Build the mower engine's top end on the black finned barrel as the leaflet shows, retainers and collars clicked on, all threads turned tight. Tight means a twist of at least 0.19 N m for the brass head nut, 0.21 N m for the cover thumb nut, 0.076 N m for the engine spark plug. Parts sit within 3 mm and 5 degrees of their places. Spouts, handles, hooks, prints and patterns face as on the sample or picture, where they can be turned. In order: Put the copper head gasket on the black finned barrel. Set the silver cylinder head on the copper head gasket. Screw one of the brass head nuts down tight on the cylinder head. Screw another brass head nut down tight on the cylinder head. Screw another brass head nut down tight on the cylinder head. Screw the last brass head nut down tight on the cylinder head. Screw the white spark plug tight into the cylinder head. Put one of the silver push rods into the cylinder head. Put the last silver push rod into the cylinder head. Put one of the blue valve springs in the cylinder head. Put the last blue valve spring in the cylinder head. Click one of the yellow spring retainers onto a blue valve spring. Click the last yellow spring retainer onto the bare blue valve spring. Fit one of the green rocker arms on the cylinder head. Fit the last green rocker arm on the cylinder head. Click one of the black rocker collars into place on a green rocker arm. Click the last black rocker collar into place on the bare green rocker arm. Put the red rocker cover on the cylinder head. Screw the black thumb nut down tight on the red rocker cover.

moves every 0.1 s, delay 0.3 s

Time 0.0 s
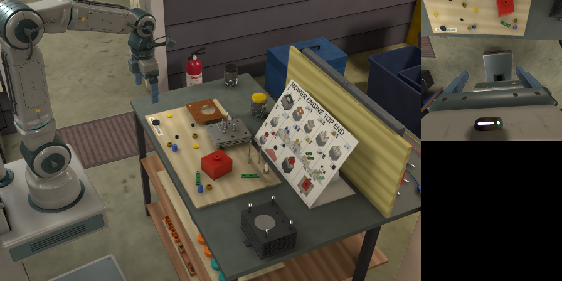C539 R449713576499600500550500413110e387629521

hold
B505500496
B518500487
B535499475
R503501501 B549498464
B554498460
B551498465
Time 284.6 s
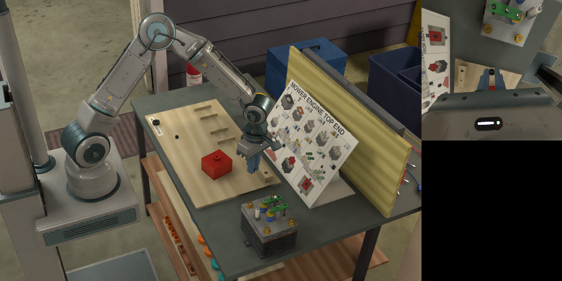C539 R534762539499600501426500433012e466653559

R512502473
R507503485
R503502494500500500500
R501500499
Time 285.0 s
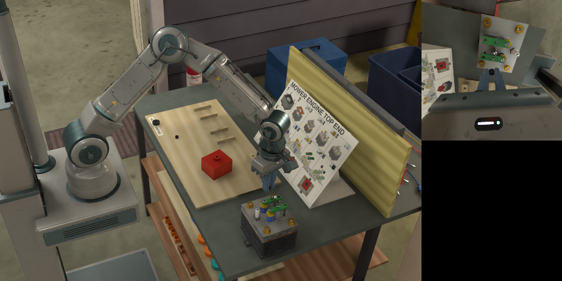C539 R543761519499600501422500438012e475658549

hold
hold
hold
R500503500
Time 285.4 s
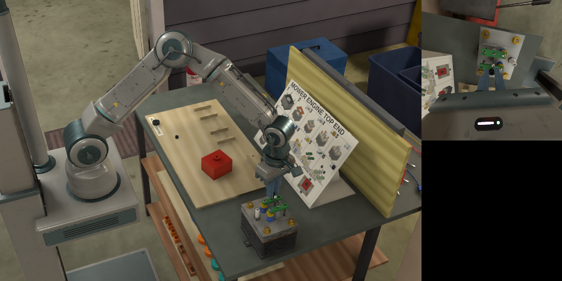C539 R545762515500600501422500438012e477659547

R500506500
R500509500
R500509500
R499506501
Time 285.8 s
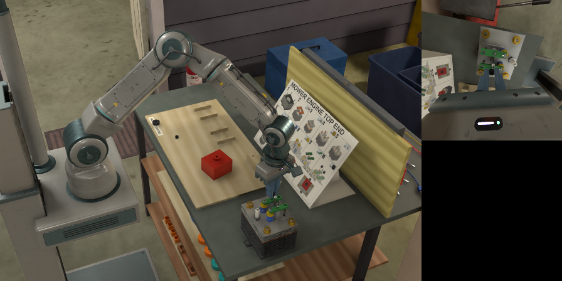C539 R545763515500600501422500438012e477659547

hold
R500500500
R500500500
hold
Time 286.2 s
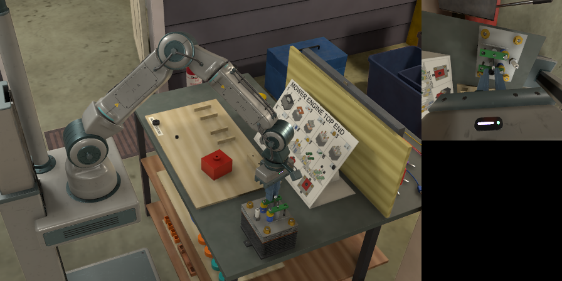C539 R545765515500600501422500438012e479660547

R500502500
R500506500
R500510500
R500511500
R500516500
R500520500
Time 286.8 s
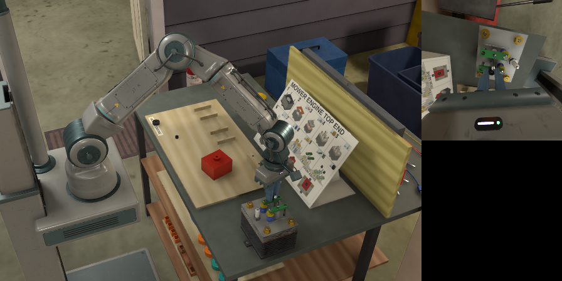C539 R545766515500600501422500438012e479661547

R500518500
hold
hold
hold
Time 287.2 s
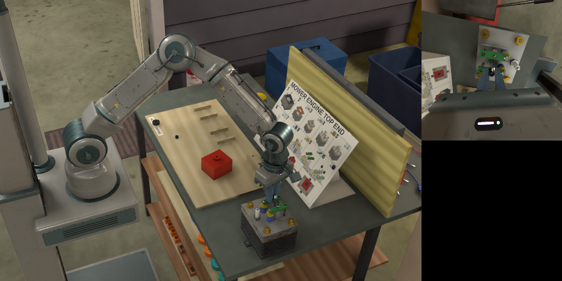C539 R545767515500600501422501438012e480661547

R500513501
R500507501
R500502501
R500497500
R500496500
hold
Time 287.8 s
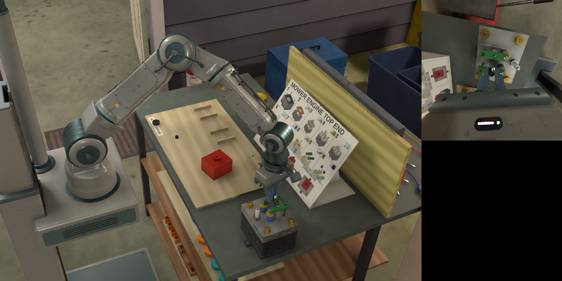C539 R545767515500600501422500438012e480661547

hold
hold
R500501500
R500502500
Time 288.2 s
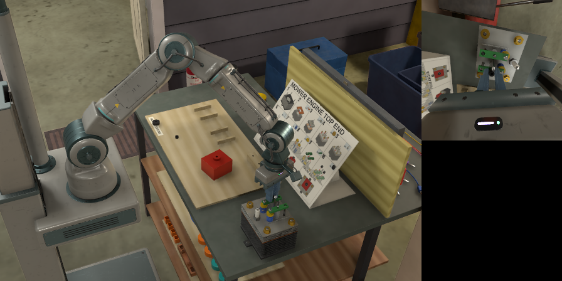C539 R545766515500600501422500438012e479661547

hold
hold
hold
R500500500500500500510
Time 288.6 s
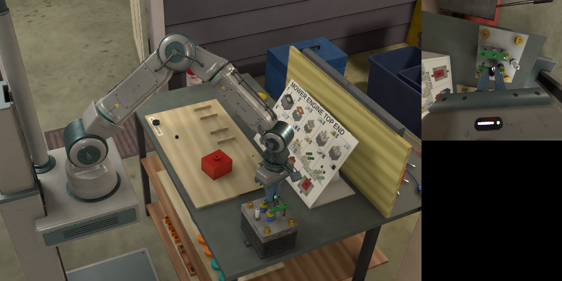C539 R545767515500600501422500438012e479661547

R500500500500500500508
hold
R499500500
hold
hold
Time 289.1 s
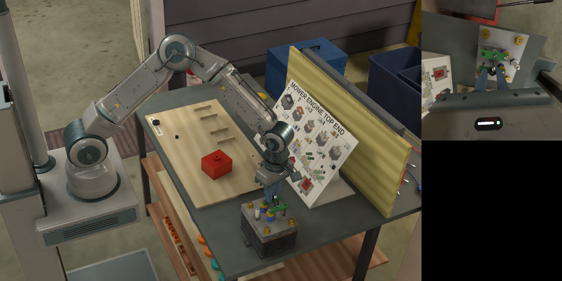C539 R545767515500600501422500438020e479661547

hold
R500497500e500501503
R500494500
R500492499
R500492499
R500495499
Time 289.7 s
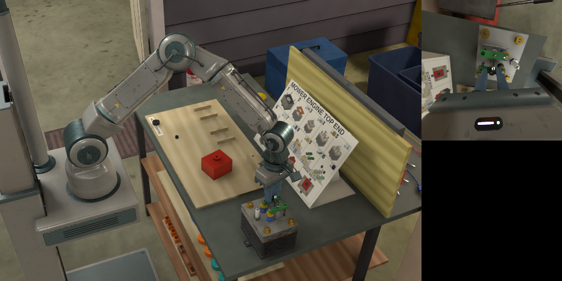C539 R545766515500600501422500438020e479661548

hold
hold
hold
R500500500500500500489
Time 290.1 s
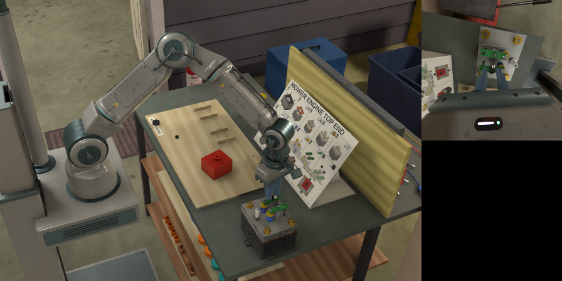C539 R545764515500600501422500438020e478660548

hold
hold
hold
hold
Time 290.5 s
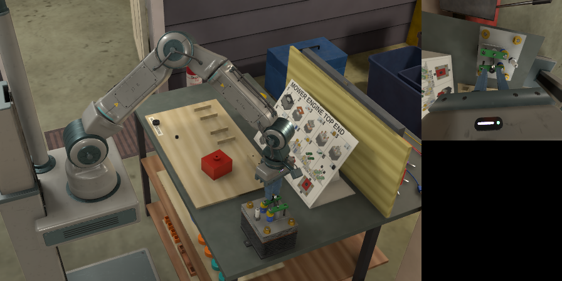C539 R545764515500600501422500438009e478660548

hold
R500504500
R500508500
R500511500
R500513500
R500517500
R500521500
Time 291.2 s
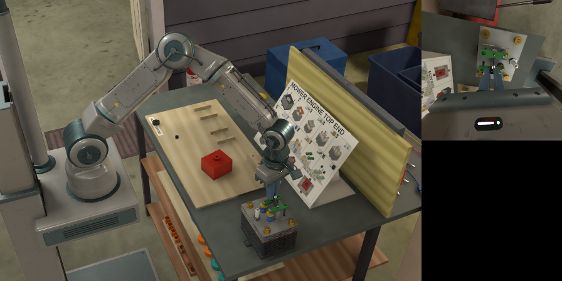C539 R545765515500600501422500438007e479661548

hold
hold
R500515500
R499509500
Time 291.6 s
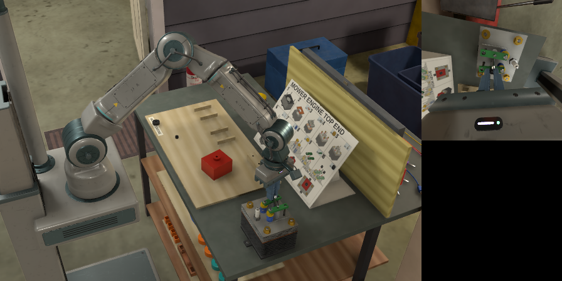C539 R545765515501600501422501438007e479661548

R499503500
R499498500
R499496500
hold
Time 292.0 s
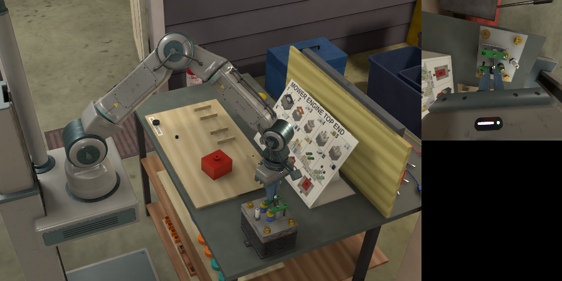C539 R545765515500600501422501438007e479661548

hold
R501500500
hold
R500500500500500500512
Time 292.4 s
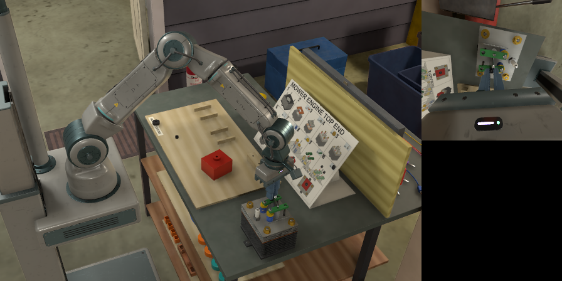C539 R545764515500600501422500438007e478660548

hold
hold
hold
hold
hold
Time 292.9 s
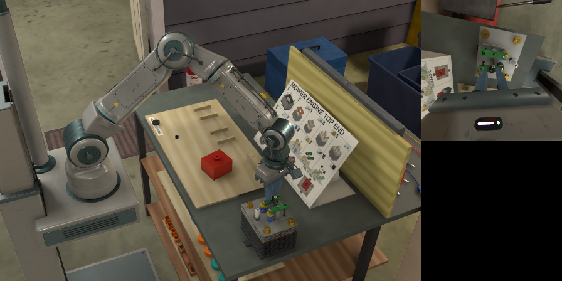C539 R545764515500600501422500438019e478660548

R500502500
R500504500
R500505500
R500505500
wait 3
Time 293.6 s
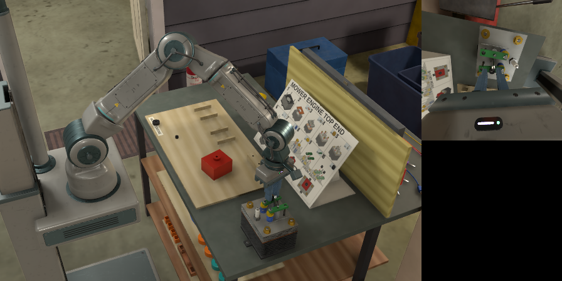C539 R545765515500600501422500438019e479661548

R500500500500500500481
hold
hold
hold
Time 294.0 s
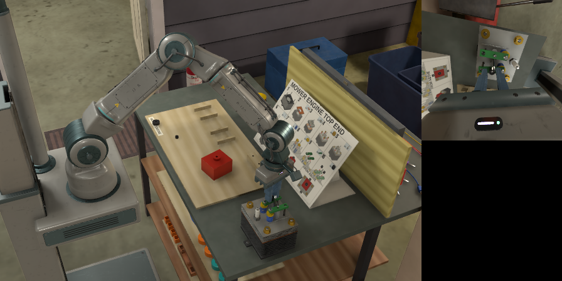C539 R545766515500600501422500438019e479661548

hold
hold
R500499500
R500498500
hold
R500497500
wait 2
R501497500500500500510
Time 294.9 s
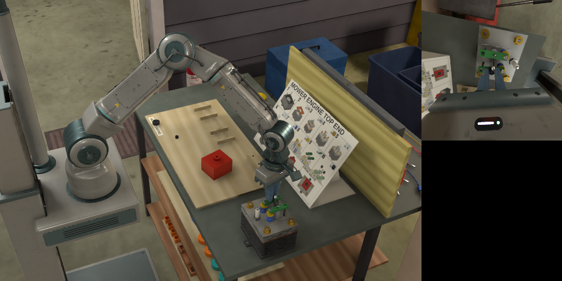C539 R545766515500600501422500438012e479661548

R501497500500500500508
R500498500
hold
hold
hold
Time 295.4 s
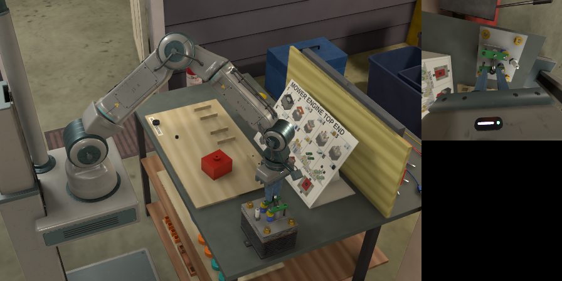C539 R546765515500600501422500438020e479661548

R500496500
R500491500
R500480500
R500472500500498500500
R502473500500485500500
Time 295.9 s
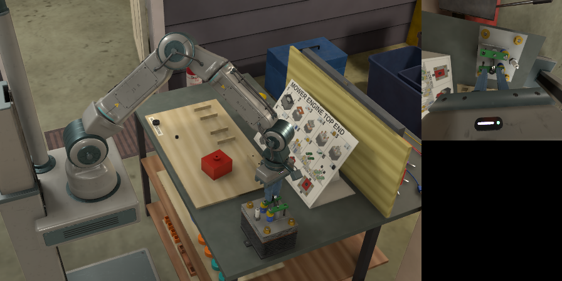C539 R545764515499600501422500438020e478660548

R503482501500470500500
R504492502500458500500
R504497502500453500500e499496489
R504500502500452500500e501498489
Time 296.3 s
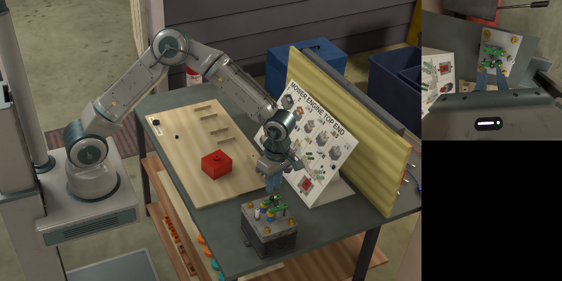C539 R546756515500600501426500433020e475657547

R505501502500452500500e501499488
R505501502500451500500e501499486
R504502501500454500507e502500487
R503514501500469500500
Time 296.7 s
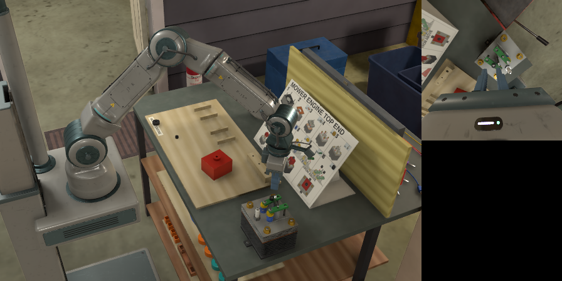C539 R547754516500600501479501402020e474655542

R503526501500486500500
R501525501
R500516501
hold
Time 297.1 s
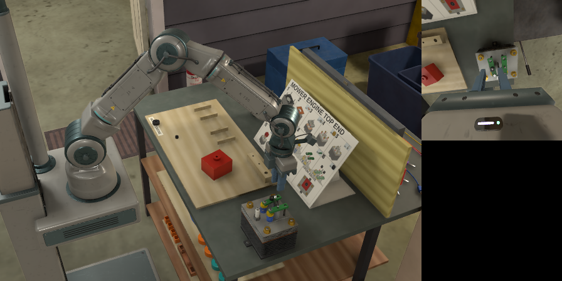C539 R549755516500600501537501407027e475655537

R500502500
hold
hold
R500502500
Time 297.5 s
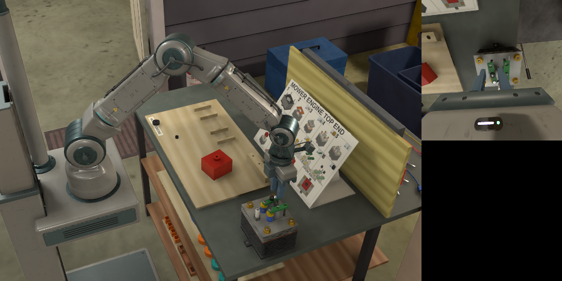C539 R549763517499600501540501408027e478658537

R500505500
R500509500
R500510500
R500510500
R500507500
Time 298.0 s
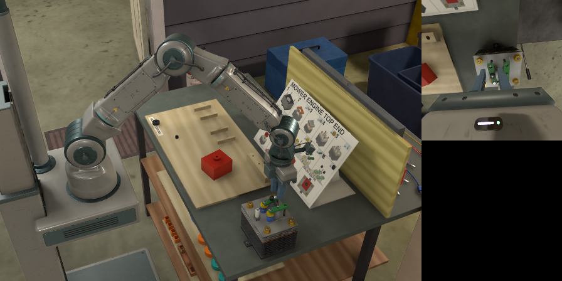C539 R549764517500600501539501408027e478658537

R500504500
hold
hold
hold
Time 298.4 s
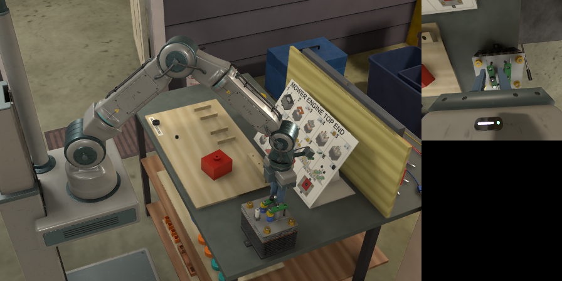C539 R549767517499600501539501408027e480660537

R500500500500500500485
hold
hold
R500500500500500500496
hold
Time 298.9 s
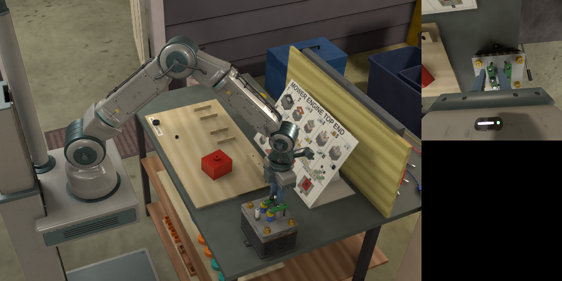C539 R549768517500600501539501408021e480660537

R500500500500500500496
R500500500500500500505
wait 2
R500500500500500500510
R500500500500500500508
hold
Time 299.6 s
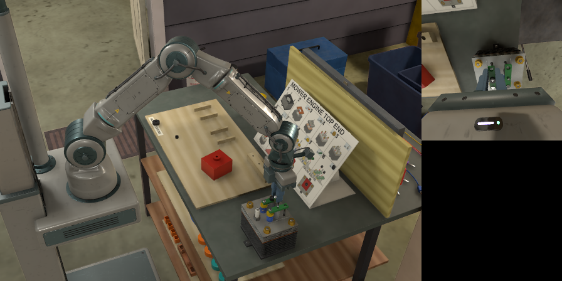C539 R549768517500600501539501408014e480660537

hold
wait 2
R500496500
R499492501
R493487509
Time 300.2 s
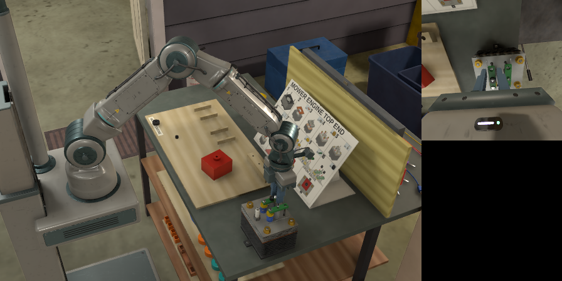C539 R549768517500600501539501408022e480660537

R485485521
R474488536
R467495547500500500508
R462502552
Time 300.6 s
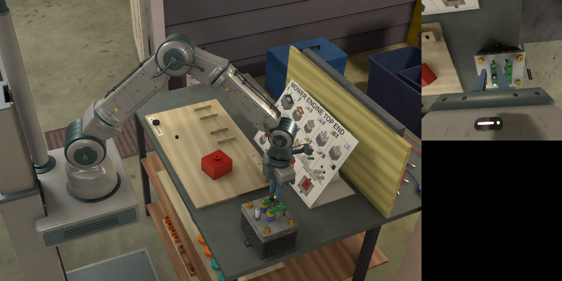C539 R548764519500600501539501408022e478658537

R462504553
R462505553
R462505553e475489524
R462507553
